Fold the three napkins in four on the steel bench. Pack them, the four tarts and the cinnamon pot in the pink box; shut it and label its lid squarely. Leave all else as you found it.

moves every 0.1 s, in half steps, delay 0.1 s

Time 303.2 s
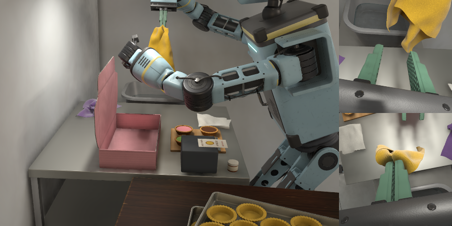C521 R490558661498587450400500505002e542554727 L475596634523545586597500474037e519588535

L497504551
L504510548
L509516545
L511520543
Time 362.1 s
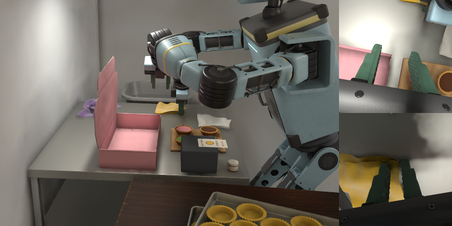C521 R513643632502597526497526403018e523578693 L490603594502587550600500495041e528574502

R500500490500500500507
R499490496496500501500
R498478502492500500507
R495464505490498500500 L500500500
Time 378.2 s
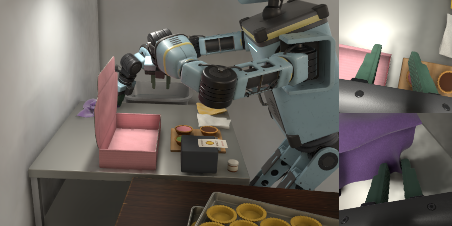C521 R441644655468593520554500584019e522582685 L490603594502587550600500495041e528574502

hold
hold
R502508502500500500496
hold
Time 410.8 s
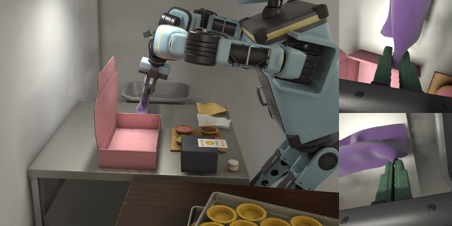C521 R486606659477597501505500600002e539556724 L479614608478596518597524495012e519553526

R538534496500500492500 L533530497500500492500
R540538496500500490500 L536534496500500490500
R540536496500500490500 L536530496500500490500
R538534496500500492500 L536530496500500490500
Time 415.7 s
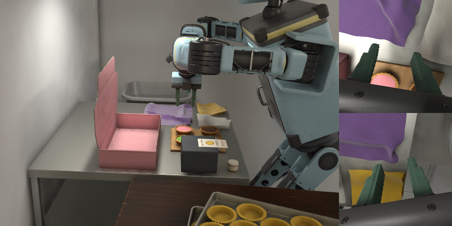C521 R519626660500600500469500595035e545565732 L514624605501599517600500495047e520557519

R484488500500470500500 L481490502498500500500
R482488500500468500503 L479490504496500499500
R482488500502466500500e495488497 L477490503496500501500
R479488502502466500500e493486492 L474490505496500501497e497486516
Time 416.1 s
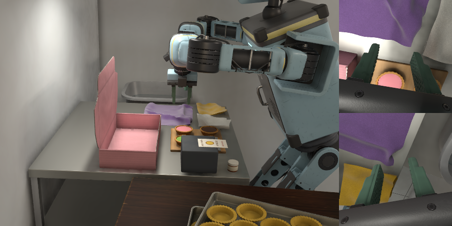C521 R515623660500600500445500583038e544563731 L509621606501599514600500495047e520556521

R477488501500464500500 L474492505496500499500
R478490499500464500500 L471492504496500501500
R479494502500464500500 L472494504496500501500
R477492501500462500500 L472492504496500501500
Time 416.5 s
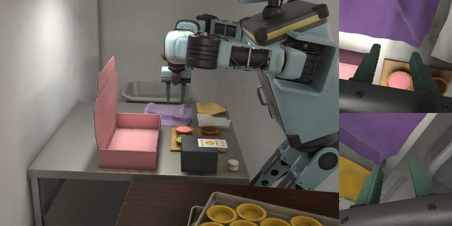C521 R511621660500600500427500568038e543562730 L504620606501599511600500495044e519555524

R477492501500464500500 L472494504496500499500
R479492502500464500500 L472496504496500499500
R479494502500466500500 L476496505496500501500
R480494500500468500500 L479496504496500501497
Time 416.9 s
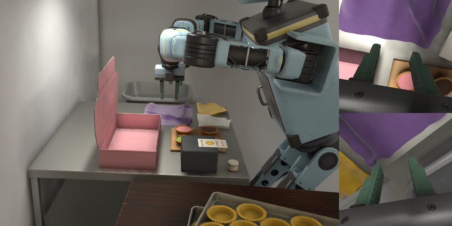C521 R506619661500600500411500546038e542562729 L498618608501600509600499495044e518554528

R482494500500468500500 L481496502496500501500
R482494500502470500500e493492492 L483498502498500500497
R482496500502472500500e493492492 L485498503498500500500
R484496500500476500500e495496495 L489500502
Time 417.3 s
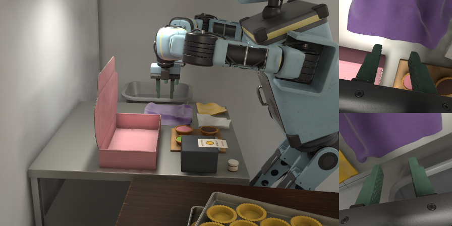C521 R501618661500600500402500521038e540561727 L494618608501600506600499495040e518554532

R485498501500480500500e495500495 L494500501
R487498501500482500503e497498495
R492498500500484500500
R494500501500490500500
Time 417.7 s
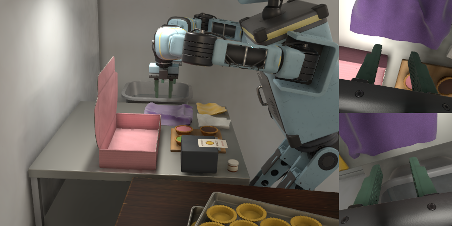C521 R499618661500600500400500508041e540561726 L493617608501600506600500495040e517554532

R496502501500496500500
hold
R500498500
hold
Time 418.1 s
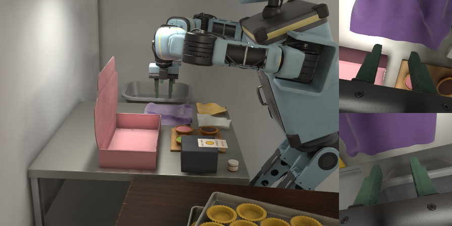C521 R498618661500600500400500505041e540561726 L493618608501600506600500495040e517554532

hold
hold
R500514498 L504514501498500502500
R503528497500500500497 L508528502
R505540495 L512540503496500499500
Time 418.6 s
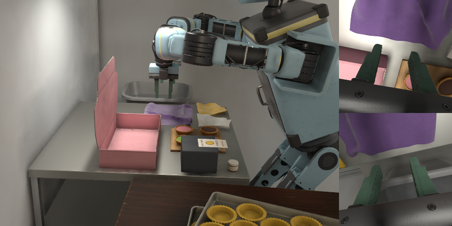C521 R498619661500600500400500505041e539561726 L493619608500600505600500495040e517554532

R506546493 L512544503e496516509
R504550493 L514550503496500499500e495518511
R504552493 L514552503496500501500e497518512
R503550495 L511550505
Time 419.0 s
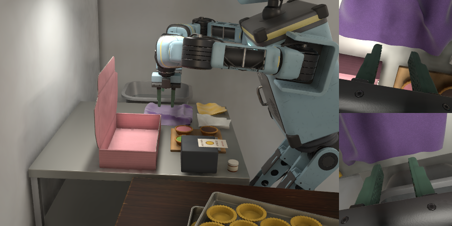C521 R499630659500600500400500505038e538567725 L496630609501600502600499495040e516559535

R503548497 L510546502498500500500
R503544497 L508544500
R503534497 L504534501498500502500
R502528498 L502528500
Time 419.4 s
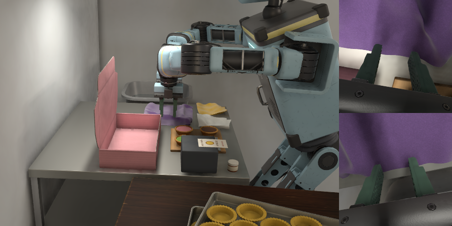C521 R500639658500600500400500505038e538571724 L498638609501600500600499495040e516563536

R500522500 L502524500500500500500
R500520500 L500520500
R500518500 L500516500
R500512500 L500512500
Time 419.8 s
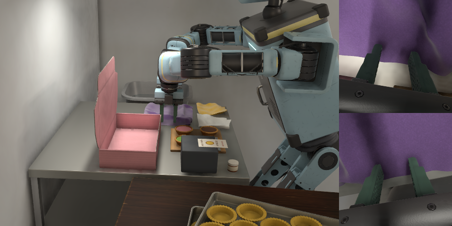C521 R500645658500600500400500505038e538574723 L498644610500600500600500495040e516567537

R500508500 L500510500
L500506500500500500497
hold
R500506500500500500494 L500504500500500500495
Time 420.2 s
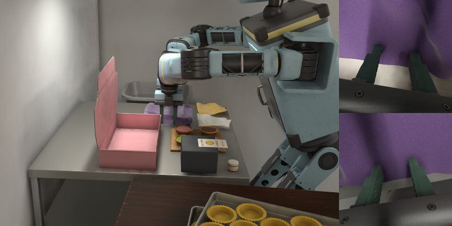C521 R500645658500600500400500505038e538574723 L499645610500600500600500495037e516567537

hold
hold
hold
R500506500500500500496 L500504500500500500496
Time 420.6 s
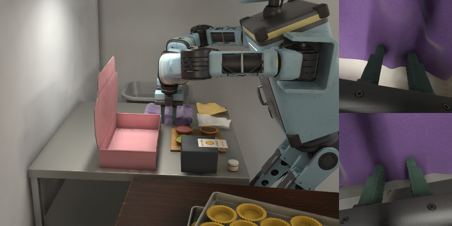C521 R500645658500600500400500505032e538574723 L499645610500600500600500495032e516567537

hold
R498506500500500500495 L500504500500500500495
hold
hold
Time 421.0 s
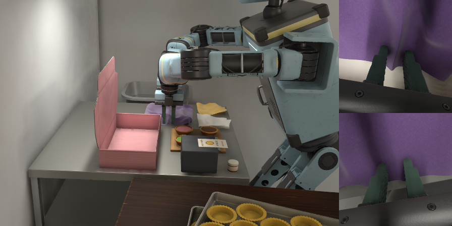C521 R500645658500600500400500505024e538574723 L499645610500600500600500495023e516567537

hold
R500506502500500500495 L498506500500500500496
hold
hold
R500506500500500500496 L500504500500500500495
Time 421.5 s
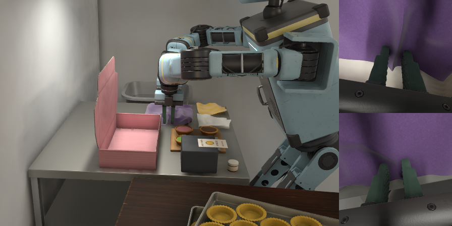C521 R500645658500600500400500505019e538574723 L499645610500600500600500495019e516567537

hold
R500506500500500500495 L498506500500500500496
hold
L500504498
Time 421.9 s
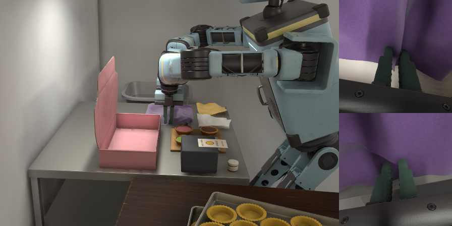C521 R500645658500600500400500505011e538574723 L499645610500600500600500495011e516567537

R500506500500500500497 L500504498500500500497
hold
L500506500498500500503
R500506502500500500497 L500506500498500500497
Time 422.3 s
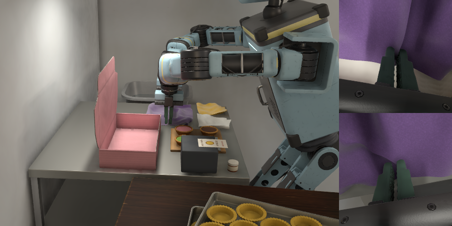C521 R500645658500600500400500505007e538574723 L499645610500600500600500495005e516567537

L500504500500500500497
R502506500500500500505
L500504500500500500504
hold
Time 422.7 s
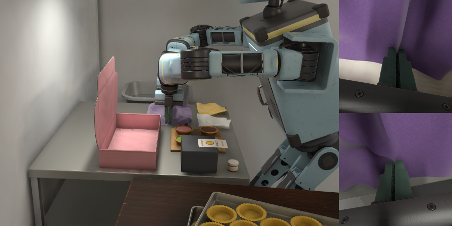C521 R500645658500600500400500505004e538574723 L499645610500600500600500495002e516567537

R500506502498500498495 L500504498500500500495
hold
R502506502500500500500
R502506500
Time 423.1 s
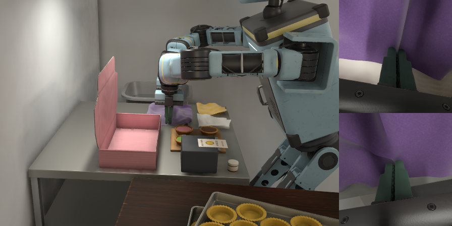C521 R500645658500600500400500505002e538574723 L499645610500600500600500495002e516567537

hold
hold
R502498500 L500496500
R503488503e498486502 L500488500498500500500e499486504
R502476502502500500500 L500476500498500500500
